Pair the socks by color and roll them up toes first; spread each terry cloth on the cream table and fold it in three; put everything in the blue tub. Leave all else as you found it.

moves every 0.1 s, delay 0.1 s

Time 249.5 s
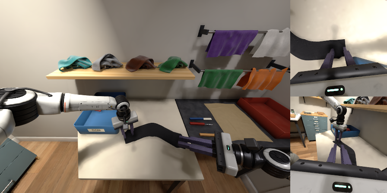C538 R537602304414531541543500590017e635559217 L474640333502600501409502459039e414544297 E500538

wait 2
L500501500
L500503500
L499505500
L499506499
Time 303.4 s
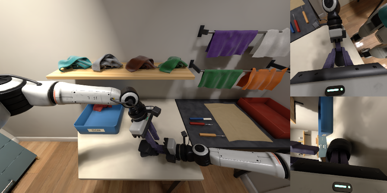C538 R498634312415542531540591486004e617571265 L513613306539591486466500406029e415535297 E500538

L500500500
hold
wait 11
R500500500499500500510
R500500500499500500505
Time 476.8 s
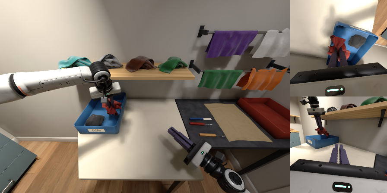C538 R532611324437500578578507562007e594605199 L451600355487594530409501459008e399532289 E500538

L531504480494497497500
L531505480494498497500
L531507481494498497500
L532508482494497497500
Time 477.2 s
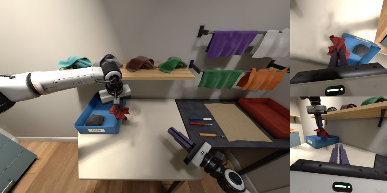C538 R532611324437500578578507562007e594605199 L465602346490597521410500456008e406533293 E500538

L533510482494497497500
L533512483494497497500
L532513484494497497500
L526511487496498497500
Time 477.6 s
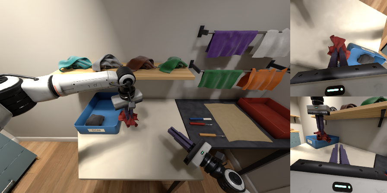C538 R532611324437500578578507562007e594605199 L480607338494599511412500452008e415536297 E500538

L519509491497499498500
L510504496
L503501499
hold
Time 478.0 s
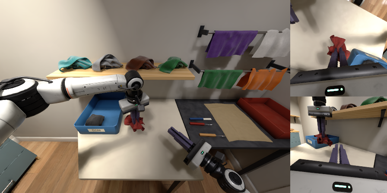C538 R532611324437500578578507562007e594605199 L487610335496600507413500451008e421539299 E500538

hold
hold
hold
hold
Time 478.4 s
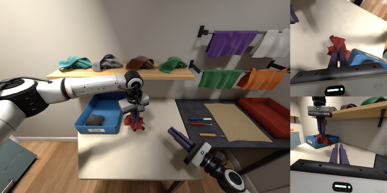C538 R532611324437500578578507562007e594605199 L487610335496600508413500451008e421539299 E500538

hold
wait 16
L501502496498501499500
L501505491495504498500
L501508486493507497500
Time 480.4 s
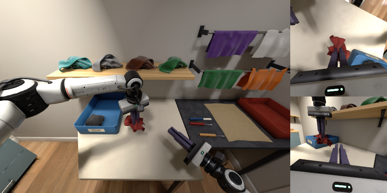C538 R532611324437500578578507562007e594605199 L487610334497600505412500453008e421539299 E500538

L502509483491508497500
L502510481490509496500
L502511482490510496500
L501512483490510496500
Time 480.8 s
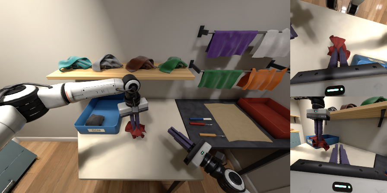C538 R532611324437500578578507562007e594605199 L487615326502600492406499465008e419543298 E500538

L502512482490510497500
L502511482490509497500
L502512483490509497500
L501513483490510498500
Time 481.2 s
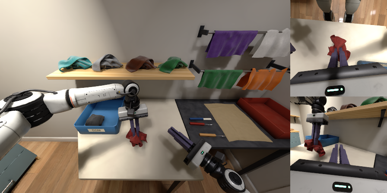C538 R532611324437500578578507562007e594605199 L488620318505597476402500479008e419548298 E500538

L501513481489510499500
L501513482489510499500
L501513486489510499500
L500514492491508499500
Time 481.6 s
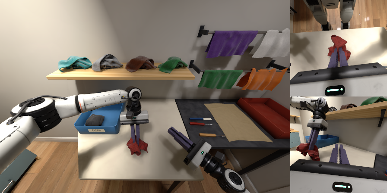C538 R532611324437500578578507562007e594605199 L489626311502592460400500494008e423553298 E500538

L499514499494505500500
L500513507
L500513514500501500500
L500512518503500500500
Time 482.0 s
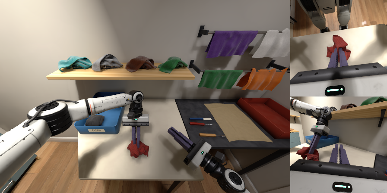C538 R532611324437500578578507562007e594605199 L489632312500588453400500501008e430558298 E500538

L500511519505500500500
L500510520507501500500
L500509519509500500500
L500508518512500500500
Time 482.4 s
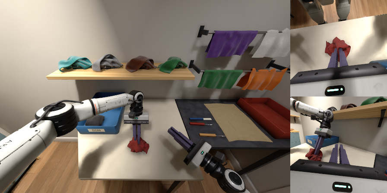C538 R532611324437500578578507562007e594605199 L489636320500591459400500501008e434559299 E500538

L499508516514500500500
L499507512513500500500
L500505507510500500500
L500504504
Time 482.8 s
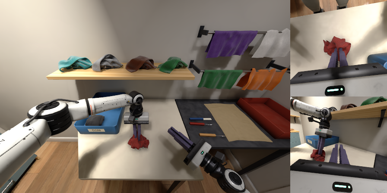C538 R532611324437500578578507562007e594605199 L489639326500597476400500501008e430557299 E500538

hold
hold
hold
L499503500501500500500
L499503500501500500532
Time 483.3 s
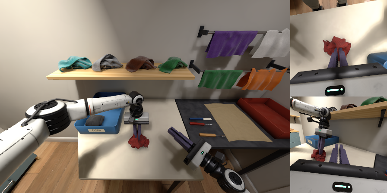C538 R532611324437500578578507562007e593605199 L489639326500598479400500501008e429557299 E500538

L499502500502500500500
L499500500503500500500e495494501
L499499500503500500500e495494501
L500499499502500500500
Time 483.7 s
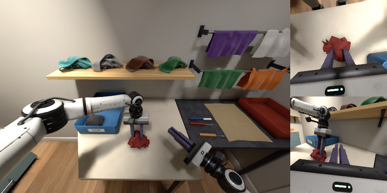C538 R532610324437500578578507562007e594604199 L489638326500598482400500501040e427555299 E500538

hold
L500500500
hold
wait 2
L500494501501498500500
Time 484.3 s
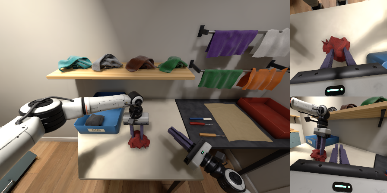C538 R532610324437500578578507562007e594605199 L489638326500599483400500501040e426554299 E500538

L500487501503495501500
L500481501504492501500
L500479501505489501500
L500483501504487501500
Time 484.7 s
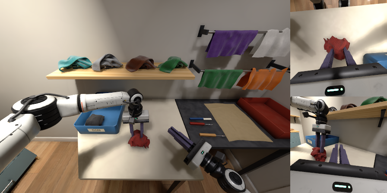C538 R532610324437500578578507562007e594605199 L489631327501599488400500491040e424551299 E500538

L500489500503486500500
L500493500502486500500
L499495500501486501500
L500496499500485501500
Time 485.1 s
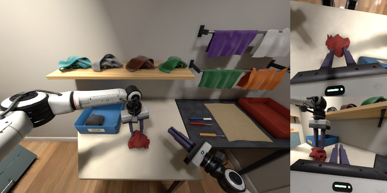C538 R532610324437500578578507562007e594605199 L489627327502600493404500470040e421548299 E500538

L500496499500485501500
L499496499501485501500
L499497499501485501500
L500497499501485501500
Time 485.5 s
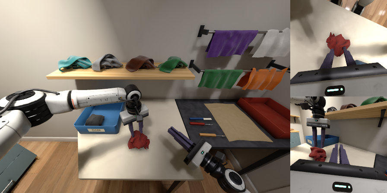C538 R532610324437500578578507562007e594605199 L488625326502600494414499449040e420547298 E500538

L500497498501485501500
L499497498501485500500
L499498498500485500500
L499498498500485501500
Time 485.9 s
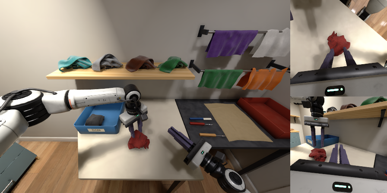C538 R532610324437500578578507562007e594605199 L488624326502600496428499430040e419547298 E500538

L499498498501485501500
L499498498501485501500
L499499498501485501500
L499499497501485501500
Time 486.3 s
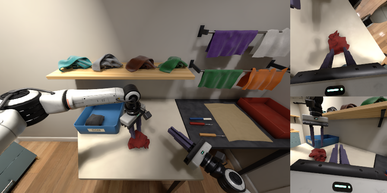C538 R532610324437500578578507562007e594605199 L488623325502600498447499415040e418546298 E500538

L499499497500485501500
L499499497500485501500
L499500497501485500500
L499500497501485500500
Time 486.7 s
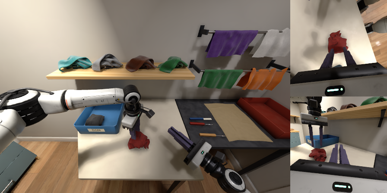C538 R532610324437500578578507562007e594604199 L487622323501600499468499405040e417546298 E500538

L499500497501485501500
L499500497500488501500
L499500498500492500500
L499500499500496500500
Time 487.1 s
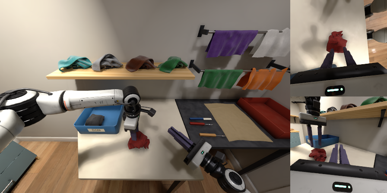C538 R532610324437500578578507562007e594605199 L487622322500600500487500401040e416546298 E500538

hold
hold
L498502498502501500495
L495504495504503499500
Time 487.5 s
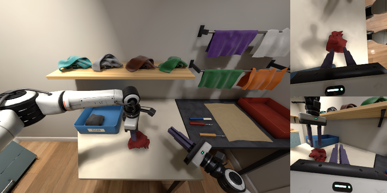C538 R532610324437500578578507562007e594604199 L487622322500600500489500401040e416546297 E500538

L492507493506506499500
L492510493508507499500
L495511495508507499500
L497512498507506499500
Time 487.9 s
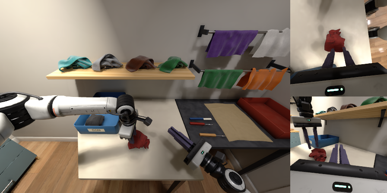C538 R532610324437500578578507562007e594604199 L484626319502599511481511402035e411547295 E500538

L498514500
L499515501
L500516502
L501516502
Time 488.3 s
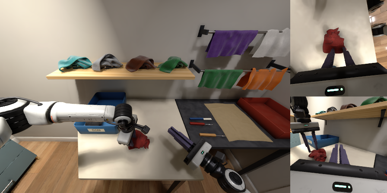C538 R532610324437500578578507562007e594604199 L483632319503599515477515404035e409550294 E500538

L501517501
L500516501
L500513501
L500509500
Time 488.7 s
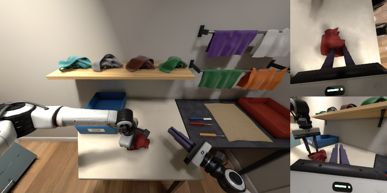C538 R532610324437500578578507562007e594605199 L483639320503599515477515404035e410553294 E500538

hold
L499504500500500500500
hold
L499503499
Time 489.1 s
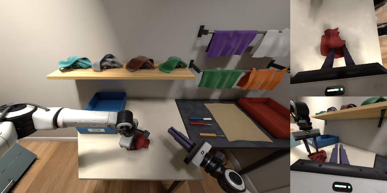C538 R532610324437500578578507562007e594605199 L483640320504599516477516404035e410554294 E500538

hold
hold
L499504500
hold
hold
L499505500
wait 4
L499505499501500500500
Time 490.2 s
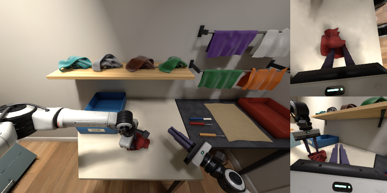C538 R532610324437500578578507562007e594605199 L483640320504599516477516404035e410555294 E500538

L499505499502500500500
L499505499504500500500
L499506499505500500500
L498506499505500499500
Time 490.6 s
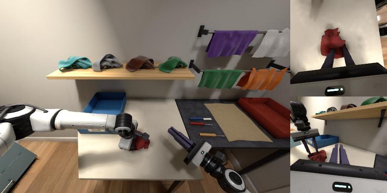C538 R532610324437500578578507562007e594605199 L483640320505598521477522405035e409555293 E500538

L498506498505500499500
L499506498505500499500
L499506498503500500500
hold
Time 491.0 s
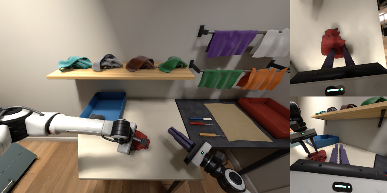C538 R532610324437500578578507562007e594605199 L483640320507595529477530407035e406556292 E500538

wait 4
L499506499
hold
hold
hold
L499505499500500501497
hold
L499506499
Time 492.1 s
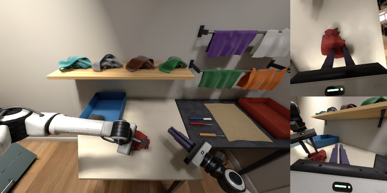C538 R532610324437500578578507562007e594605199 L483640320507595530477531408035e406556292 E500538

L499506499499500500508
hold
L499505499499500501497
hold
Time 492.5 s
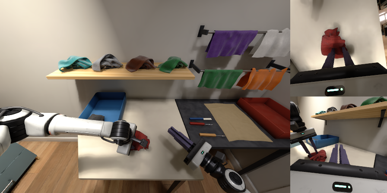C538 R532610324437500578578507562007e594605200 L483640320508595530477531408032e406556292 E500538

hold
L499505499500500500496
L499505499500500500508
L499505499499500501497
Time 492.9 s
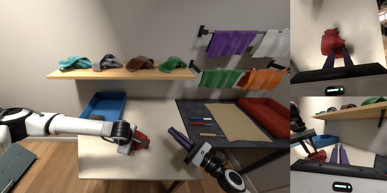C538 R532610324437500578578507562007e594605199 L483640320507595530477531408028e406556292 E500538

hold
hold
L499505500
L499505500500500500497
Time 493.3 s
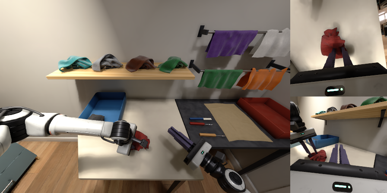C538 R532610324437500578578507562007e594605199 L483641320507595530477531408026e406556292 E500538

hold
L499504500499499501497
hold
L500505500499500500497
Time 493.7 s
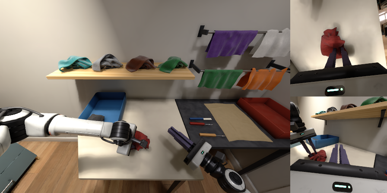C538 R532610324437500578578507562007e594605199 L483641320507595530477531408021e406556292 E500538

hold
L499504500500500501497
hold
L499504500499500500497
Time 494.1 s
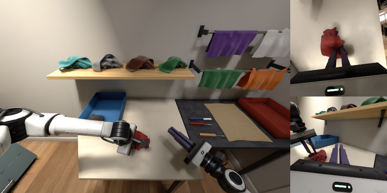C538 R532610324437500578578507562007e594605199 L483641320507595530477531408017e406556292 E500538

L499505500499500500500
L500505500499500501497
hold
hold
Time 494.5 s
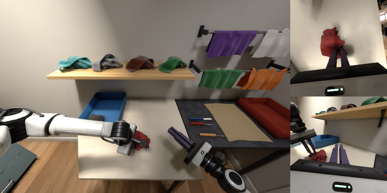C538 R532610324437500578578507562007e594605200 L483641320507595530477531408014e406556292 E500538

hold
hold
hold
L499505500
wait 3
L499505499500499500494
hold
hold
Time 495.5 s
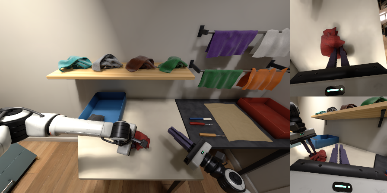C538 R532610324437500578578507562007e594605199 L483641320507595531478531408014e406556292 E500538

hold
L500505500499500501497
hold
hold
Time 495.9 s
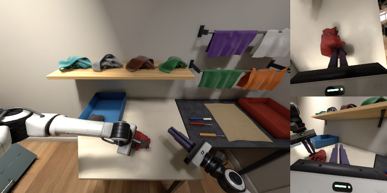C538 R532610324437500578578507562007e594605200 L483641320507595530478531408008e406557292 E500538

hold
L499505500499500500497
L499503499
L499499499500500500500
L500494499501500500500
